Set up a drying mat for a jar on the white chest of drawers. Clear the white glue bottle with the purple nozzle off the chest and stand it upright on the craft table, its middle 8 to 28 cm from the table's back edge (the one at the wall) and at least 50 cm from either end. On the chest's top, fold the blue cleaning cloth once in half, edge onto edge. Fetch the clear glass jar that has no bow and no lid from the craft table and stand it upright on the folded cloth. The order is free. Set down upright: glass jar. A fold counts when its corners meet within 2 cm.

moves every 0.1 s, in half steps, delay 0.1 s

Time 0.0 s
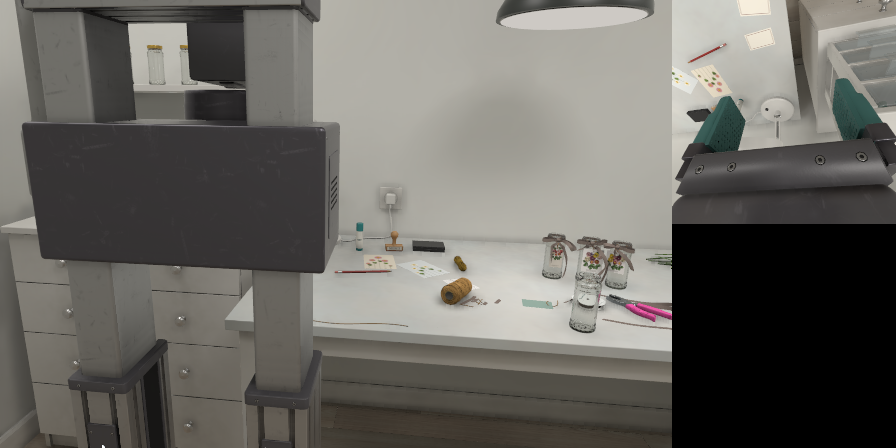C514 R448530585500600500401500512094e450481560

hold
B500502500
B500508500
B500517500
B500526499
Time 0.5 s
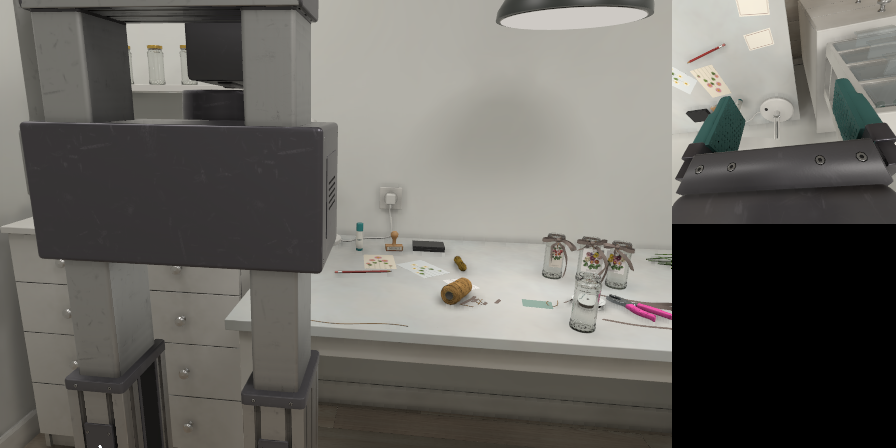C514 R447530585500600500401500512094e449481560

B501533499
B501541499
B500548499
B500555498
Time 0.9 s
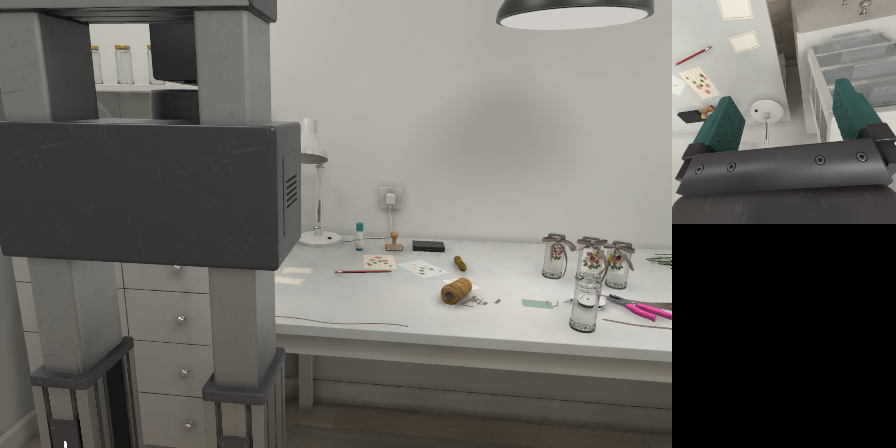C514 R433530587500600500401500512094e437481562

B500560498
B500564498
B501568498
B501571498
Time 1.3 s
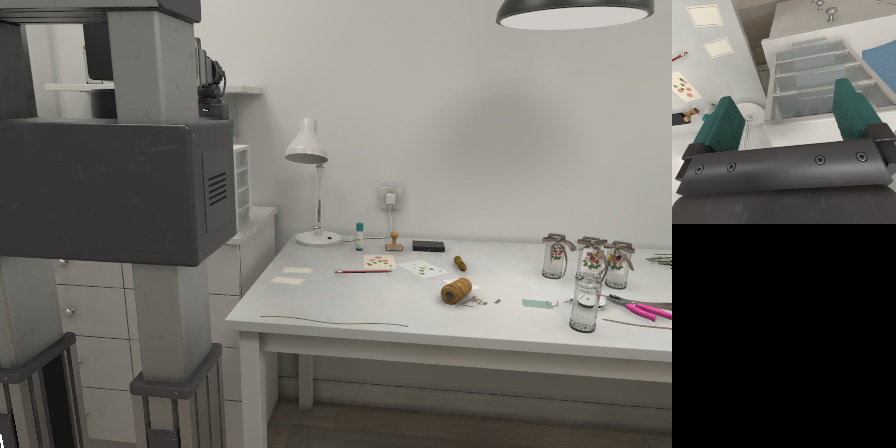C514 R408530590500600500401500513094e413481565

B500573498
B499575498
B500575498
B500574498
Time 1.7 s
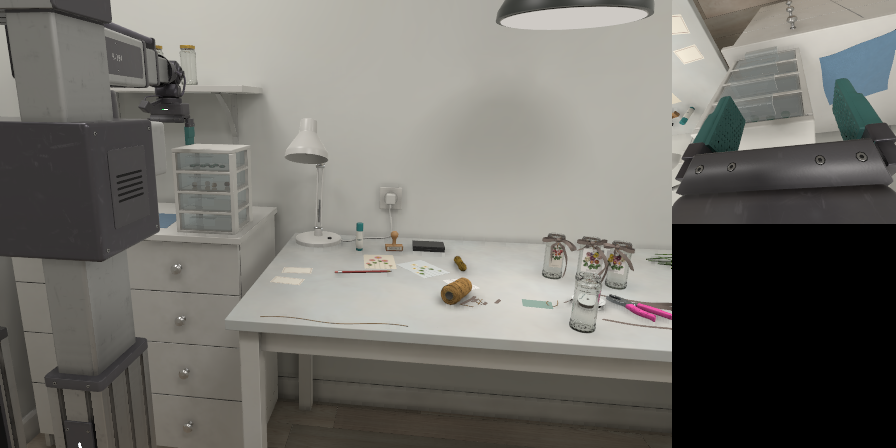C514 R379529594500600500401500513094e384481569

B500571499
B499568499
B499564498
B500559498
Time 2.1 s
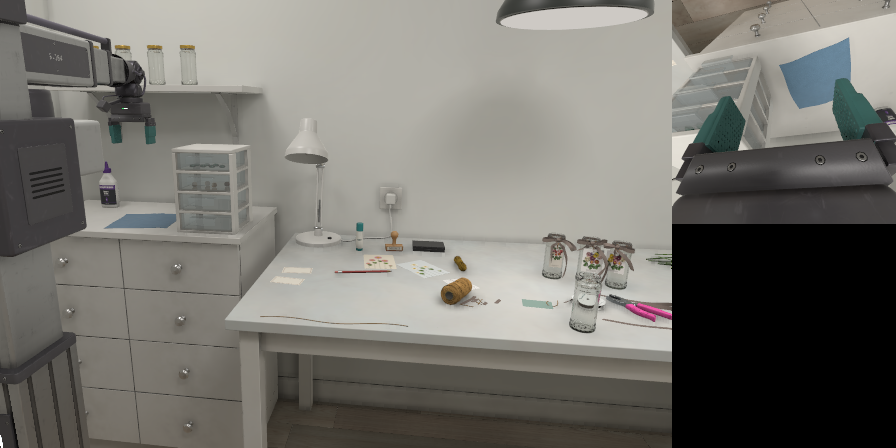C514 R350530598500600500401500514094e355481573

B500553498
B499548499
B499540499
B500532499
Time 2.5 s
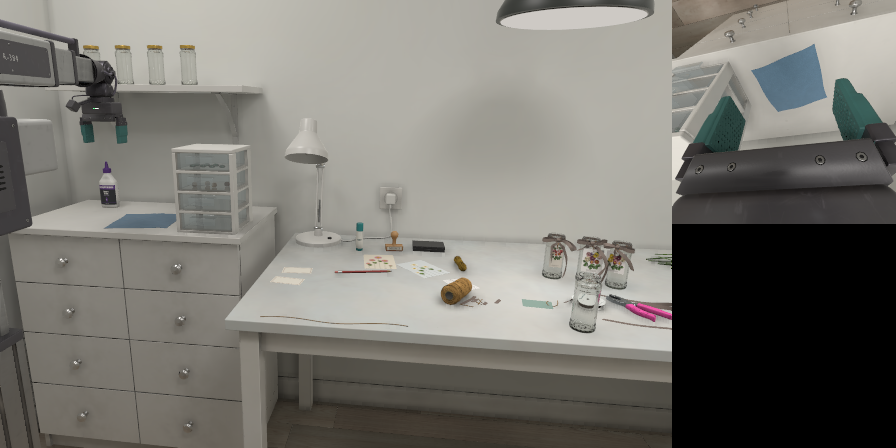C514 R327529601500600500401500514094e329481576

B500524499
B500516500
B500508500
hold
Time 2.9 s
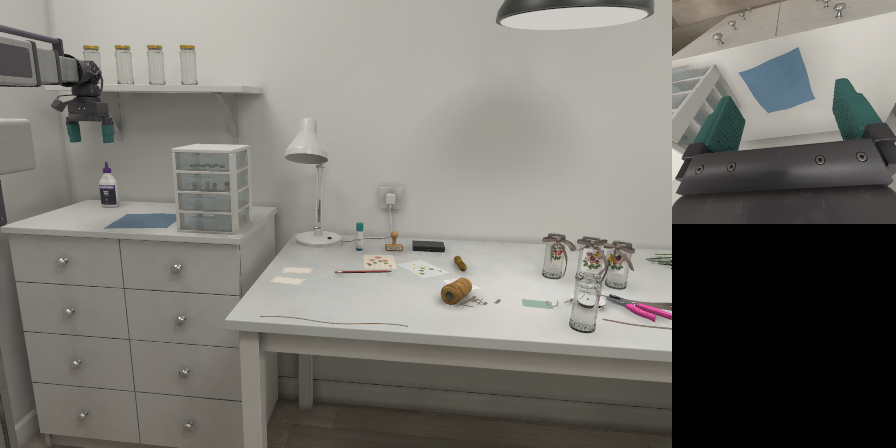C514 R320530602500600500401500514094e322481577

hold
hold
hold
hold
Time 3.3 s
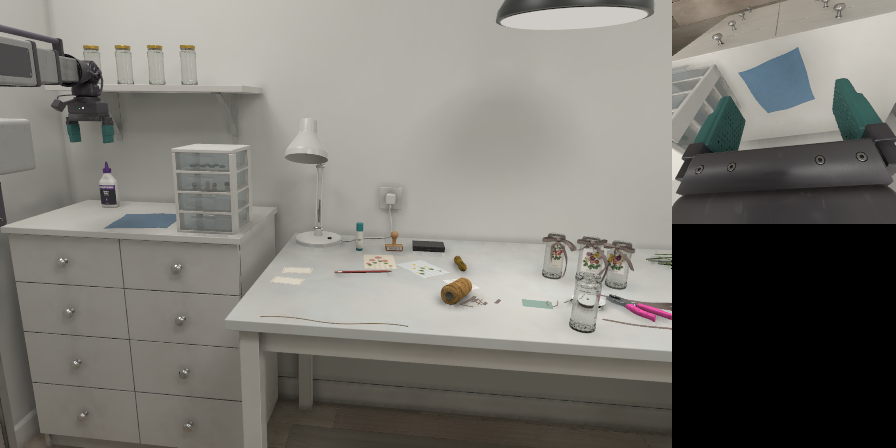C514 R321530602500600500401500514094e322481577

hold
hold
R500504500
R500512500e500512500
R500522500e500522500
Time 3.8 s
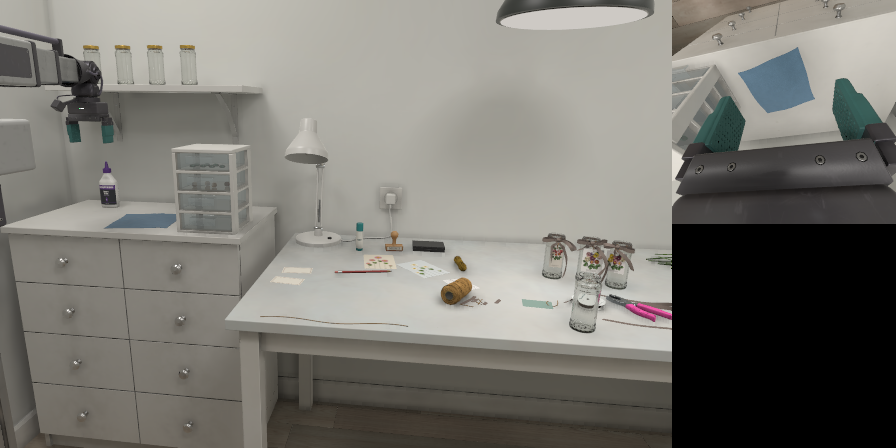C514 R321530602500600500401500514094e322481577

R500532500e500532500
R500544500e500540500
R500554500e500548500
R500562500e500550500
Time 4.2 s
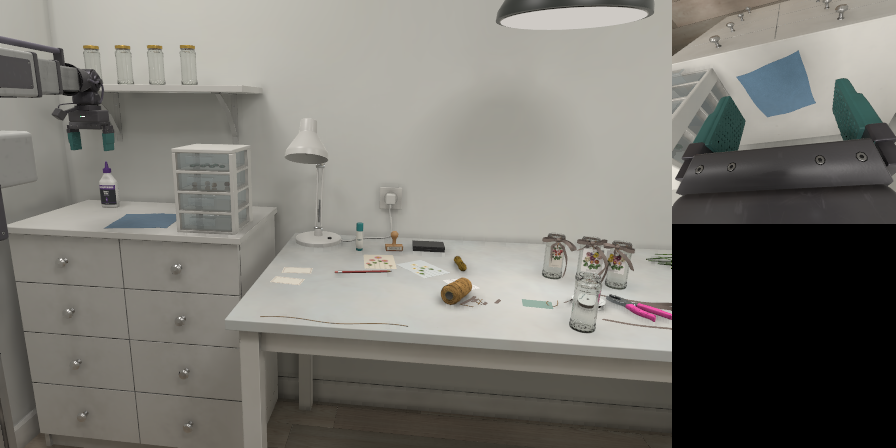C514 R321538602500600500401500514094e322489577

R500564500e500550500
R500564500e500550500
R500562500e500550500
R500564500e500550500
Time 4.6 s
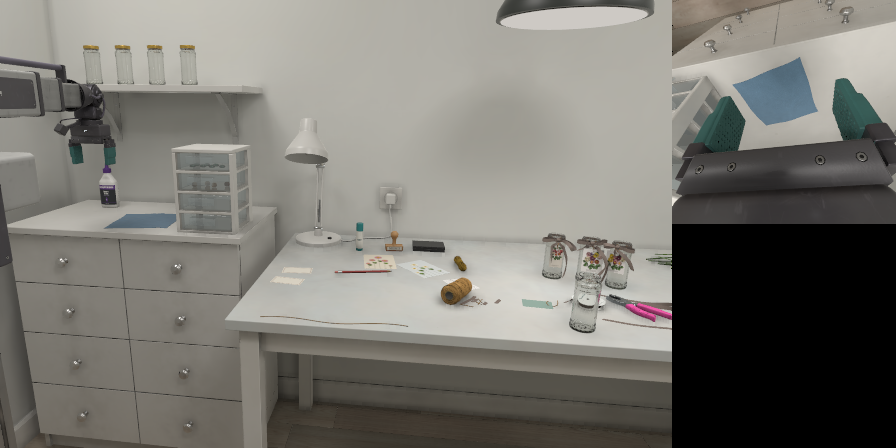C514 R321548602500600500401500514094e322499577

R500564500e500550500
R500564500e500550500
R500564500e500550500
R500564500e500550500
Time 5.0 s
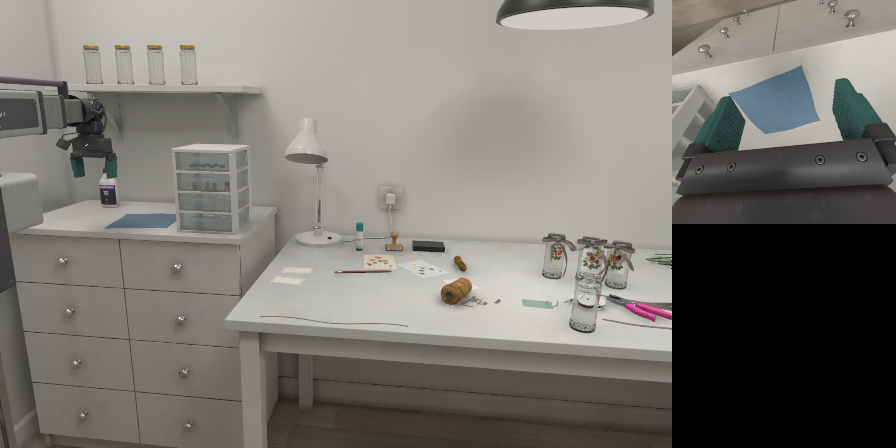C514 R321557602500600500401500514094e322507577

R500562500e500550500
R500562500e500550500
R500564500e500550500
R500564500e500550500
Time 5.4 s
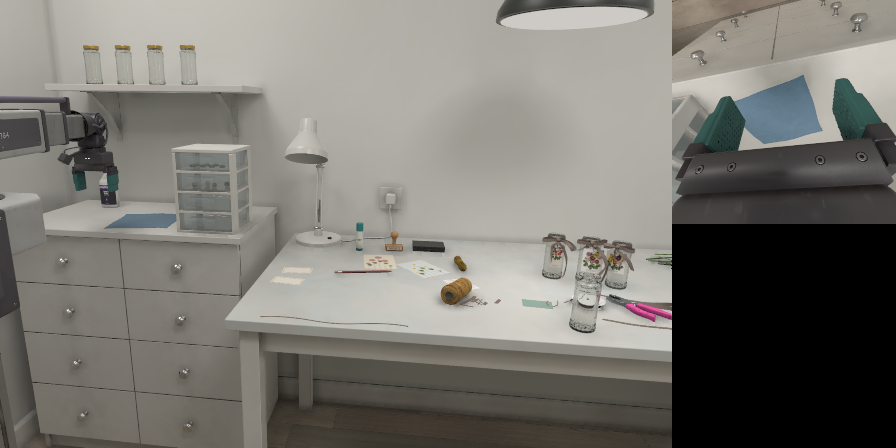C514 R321567602500600500401500514094e322517577

R500564500e500550500
R500564500e500550500
R500564500e500550500
R500564500e500550500
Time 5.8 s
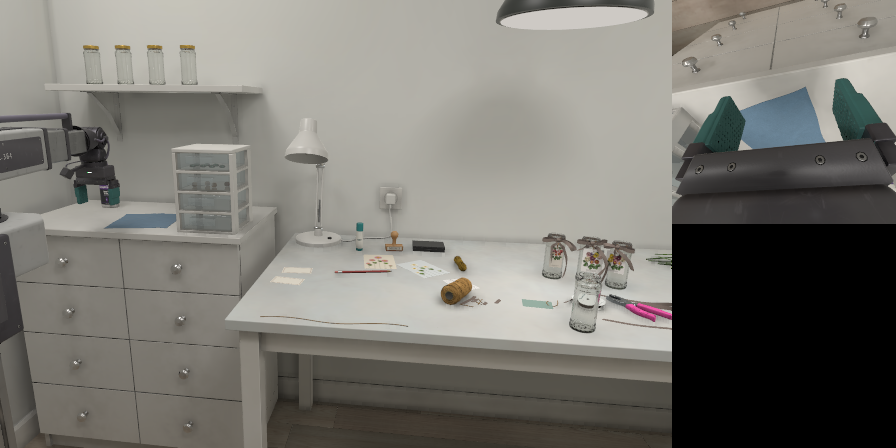C514 R321577602500600500401500514094e322527577

R500562500e500550500
R500560500e500550500
R500554500e500550500
R500544500e500544500
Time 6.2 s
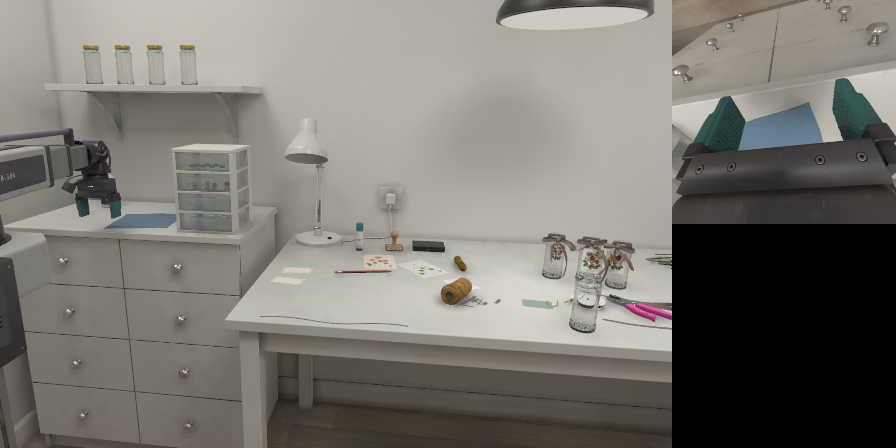C514 R321587602500600500401500514094e322537577

R500530500e500530500
hold
hold
R500500500
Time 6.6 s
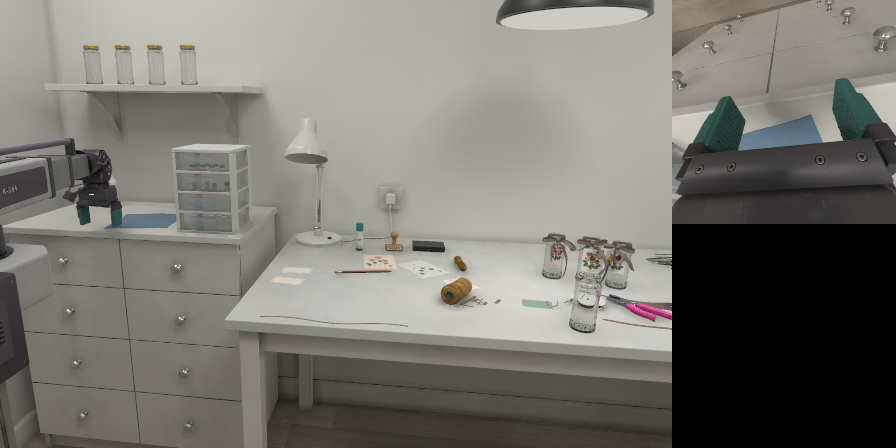C514 R321592602500600500401500514094e322543577

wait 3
R517500521500498500460
R539500543500494500460
R559500567500490500460
R570500580500488500500
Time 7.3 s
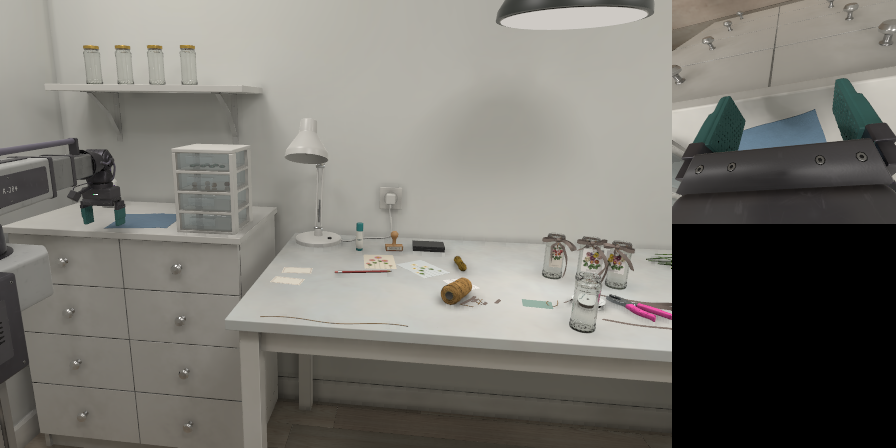C514 R324592606500600500401500513094e325543581

R578500587500488500500
R581500590500488500460
R581500590502488499460
R581500590502488499465
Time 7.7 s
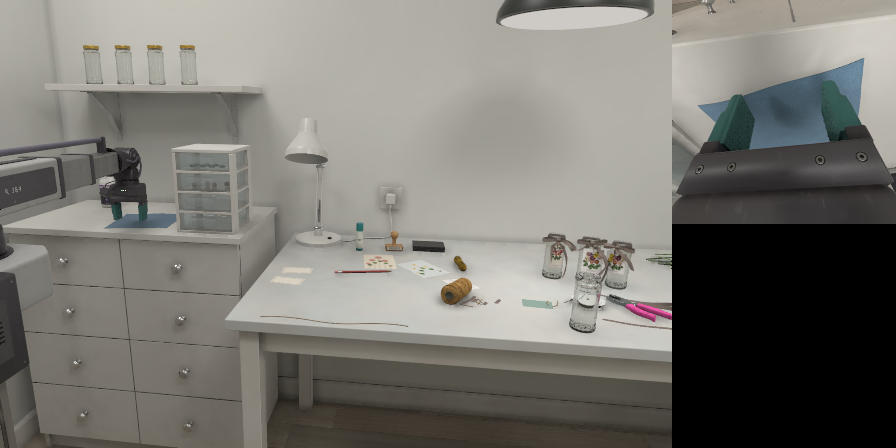C514 R338592621499600499400499505067e337543597

R577500586501488497500
R570500578499488498500
R555500562500490500500
R541500544502494499500
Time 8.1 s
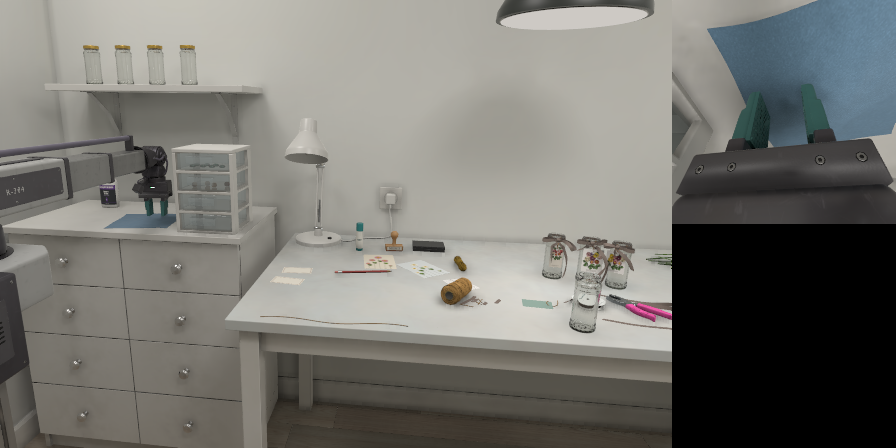C514 R353592638500600500400500496032e349543614

R522500523
hold
R501500502500500500500
hold
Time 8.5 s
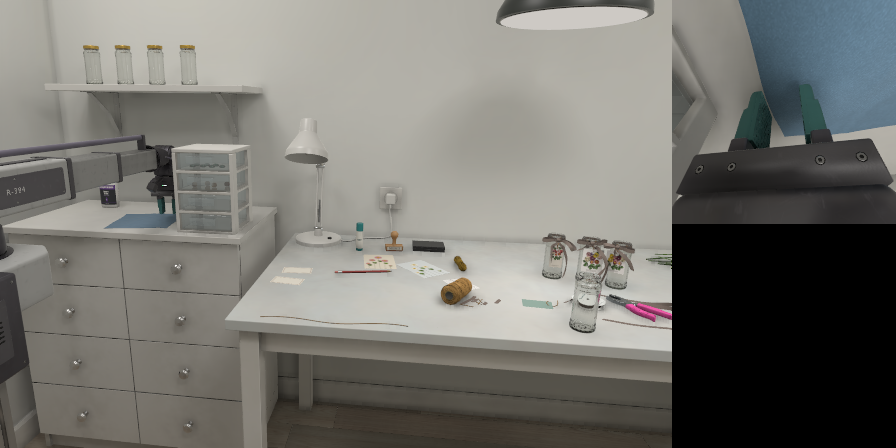C514 R359592644500600500400500494032e354543619

hold
R500504500
R500516500e500516500
R500532500e500532500
R500540500e500540500
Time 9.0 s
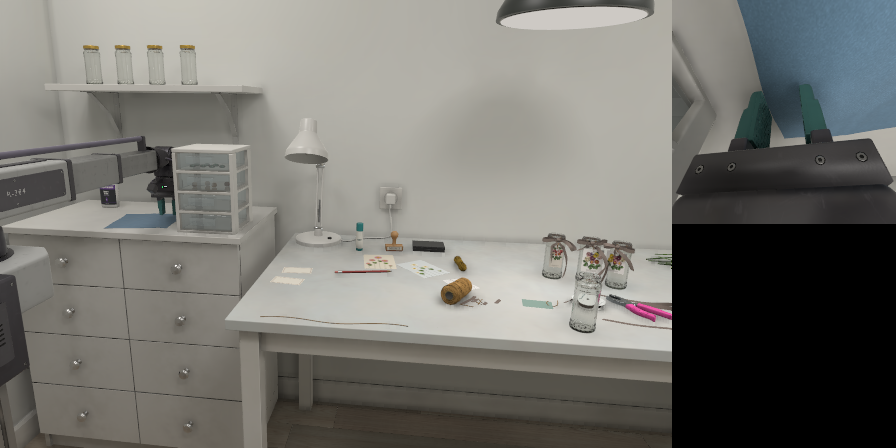C514 R358593644500600500400500494032e354544619

R500534500e500534500
hold
hold
hold
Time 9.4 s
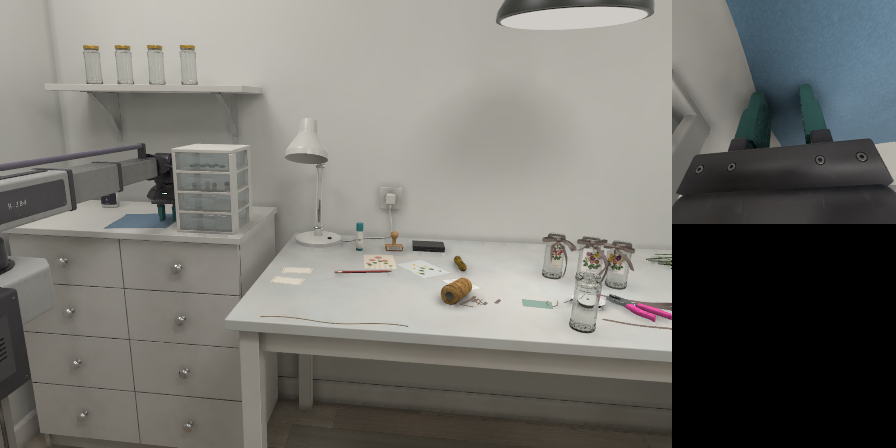C514 R358598644500600500400500494032e354550619

R500500500
R501502502
hold
hold
R500502500500500500492
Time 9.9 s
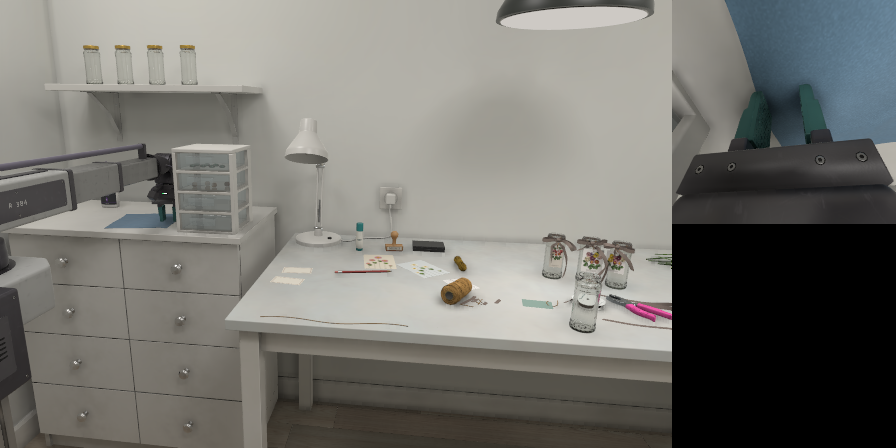C514 R358598644500600500400500494032e354550620

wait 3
R501502502500500500504
hold
R500502500500500500494
hold
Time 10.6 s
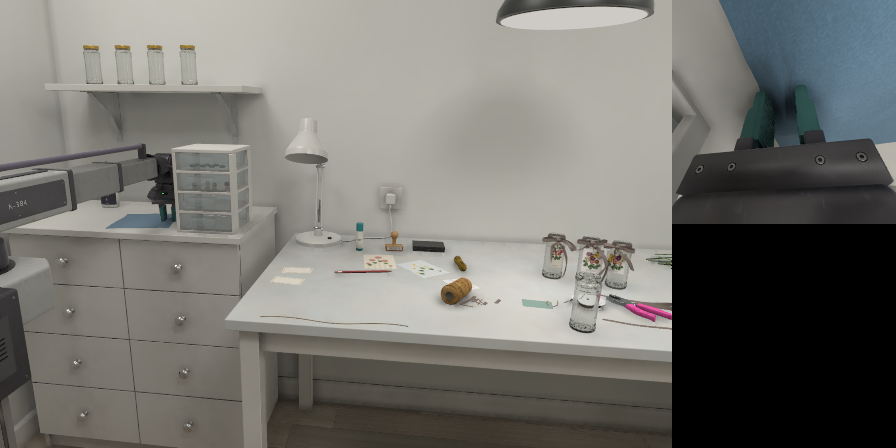C514 R359598644501600500400501494025e354550620

hold
hold
hold
hold
R499500503500500500493
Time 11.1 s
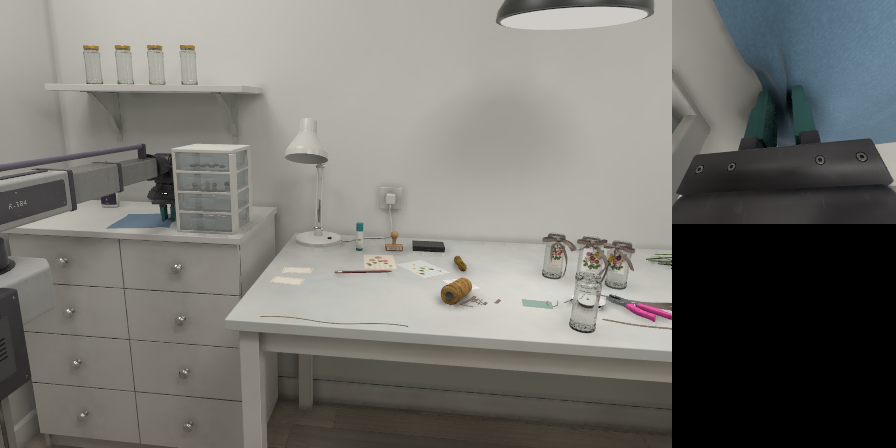C514 R359598644501600500400501494019e354550619

hold
hold
R500502500
R500502500501500502494
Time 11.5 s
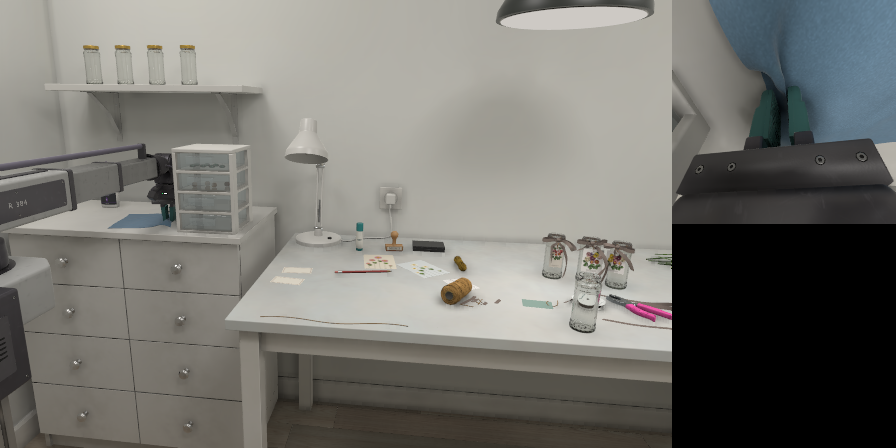C514 R358598644501600500400501494012e354550619

R500502500501500502494
hold
hold
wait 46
R499500503499500496500
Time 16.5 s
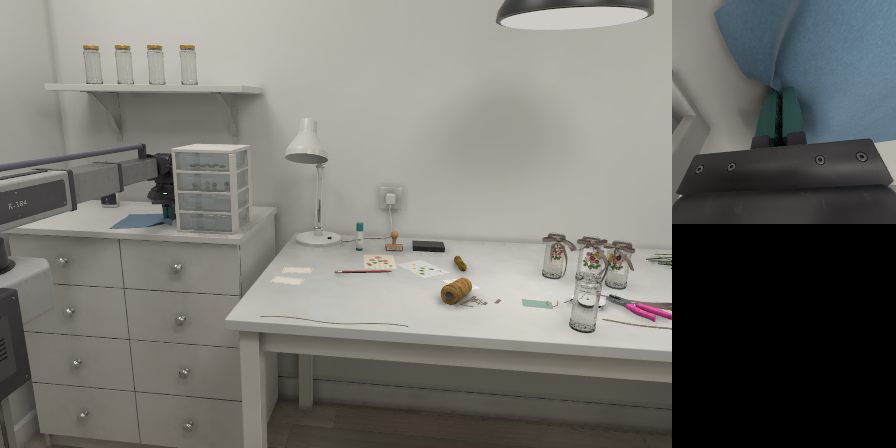C514 R359598644500600501400500494003e354550619

R499500503500500485500
R498498501500500474500
R497494499502500467495
R496490500502500462500
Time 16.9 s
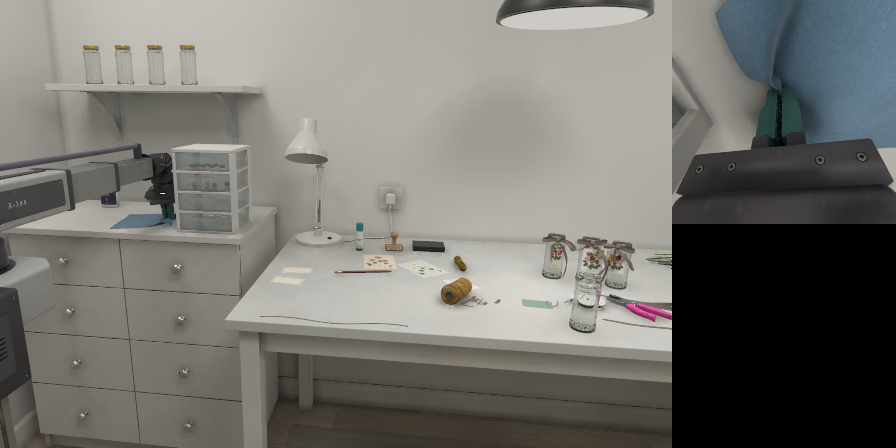C514 R358598644511599501401511494003e351550619

R489486500504500462500
R478482500503500464500
R470482499502500467500
R462482498502500471500
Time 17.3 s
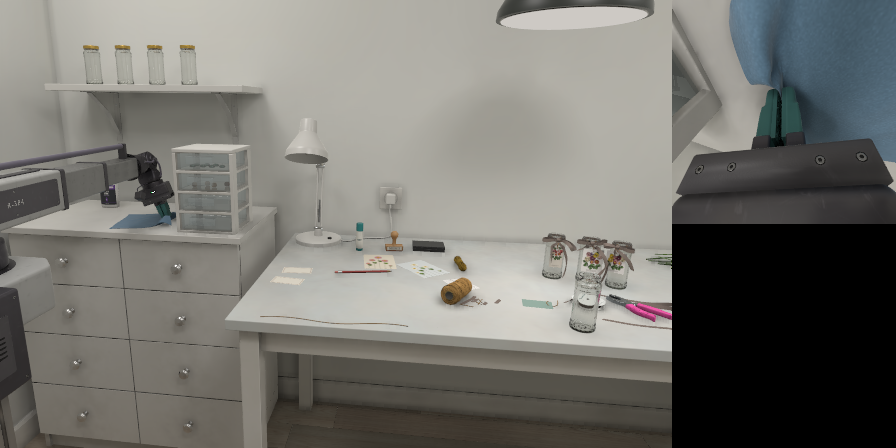C514 R356595644534594502406534494002e339550618

R454484497501500476500
R447486495502500482500
R440490496501500487500
R438492495500500489500
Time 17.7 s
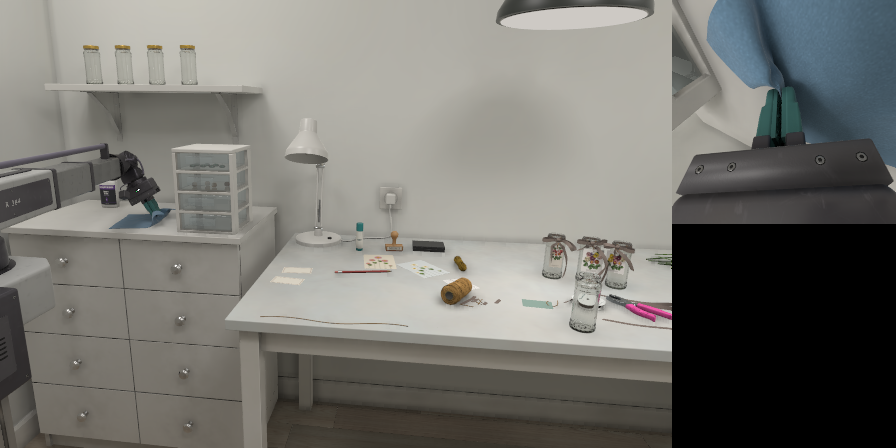C514 R347592643548588503412548495002e326550617

R436496495
R434500496499500498500
R436504497500500504500
R447506497499500507500
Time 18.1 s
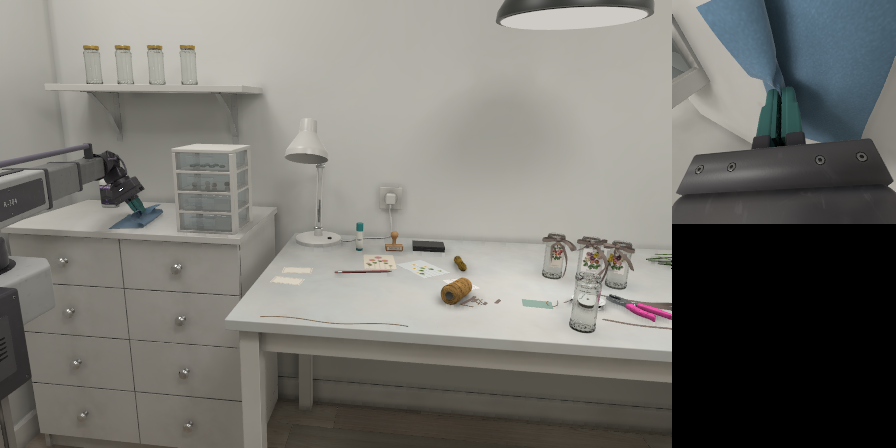C514 R334592643551586503414551495002e313550616

R467506498
R488502498500500504500
R500500500501500502500
R502500499
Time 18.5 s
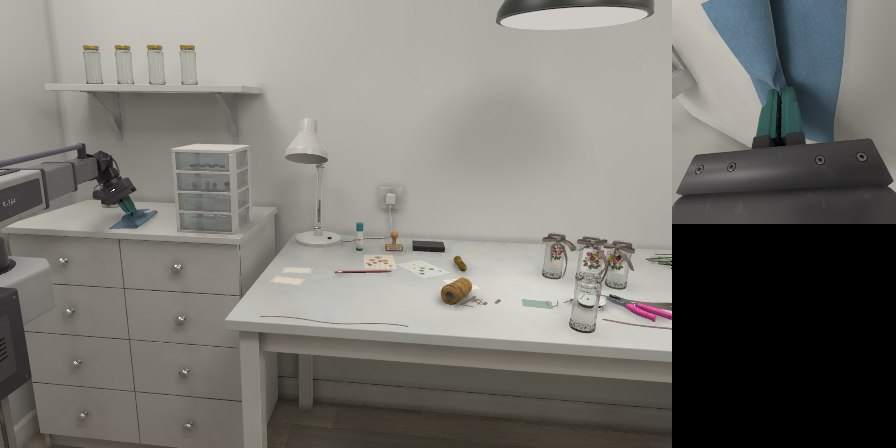C514 R329593642548588503412548494002e308550616

hold
hold
hold
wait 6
R487500501
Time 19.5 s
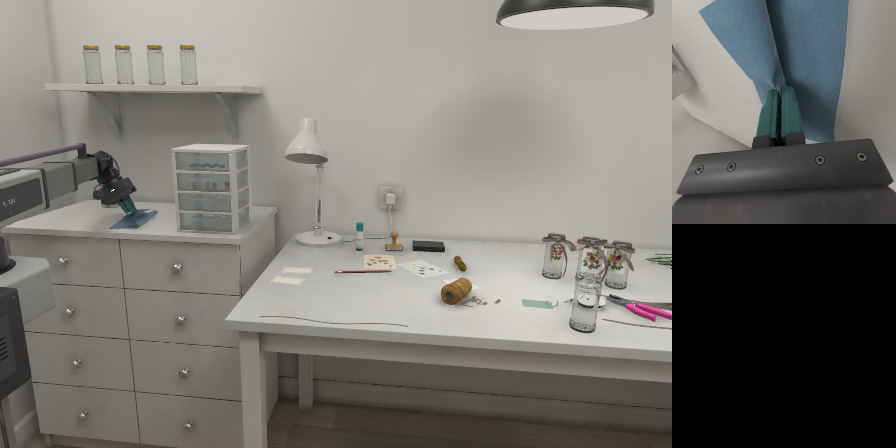C514 R329593642548588503412548494002e308550616

R474500500
R467500498
R469500497
R480500497
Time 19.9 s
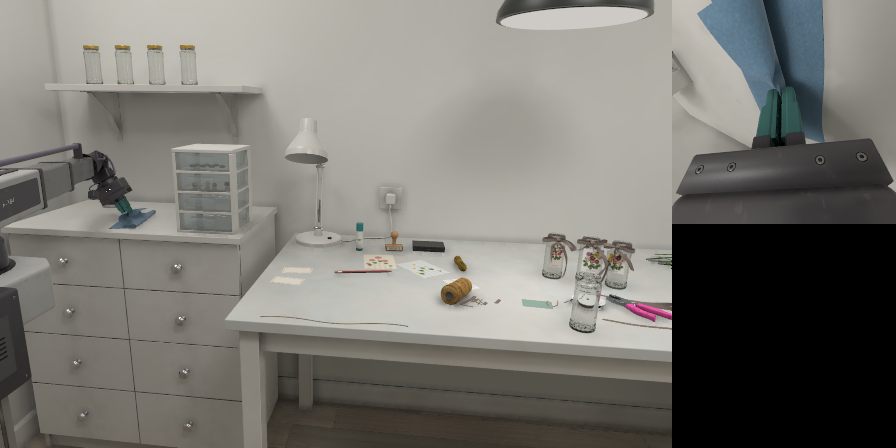C514 R324592642548588503412548494002e305550616

R491500499
hold
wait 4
R515494500501500493500
R529490503501500487500
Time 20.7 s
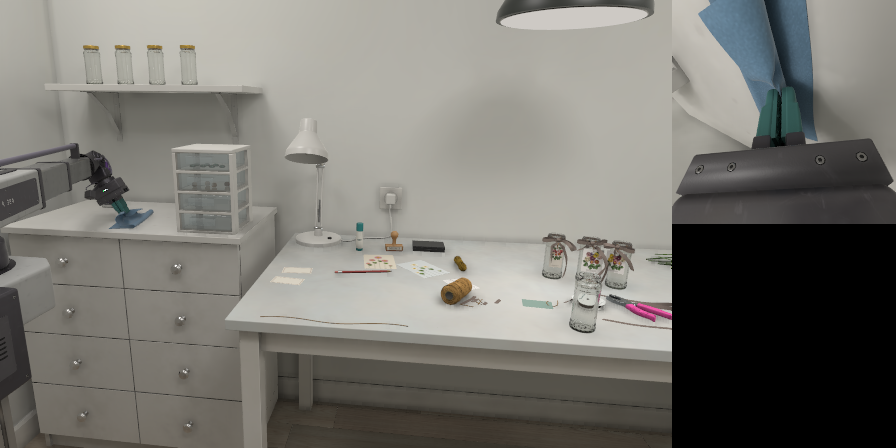C514 R322593642548588503412548494002e303550616

R540486503502500482500
R542484503502500482500
R542484503502500484500
R542484503500500485500
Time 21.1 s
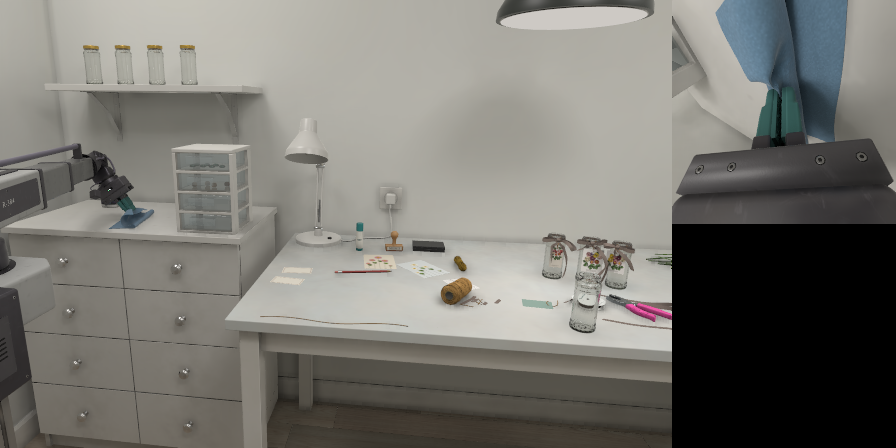C514 R329590642556583504417556495002e305550616

R540486503501500487500
R538488502500500489500
R524492501
hold
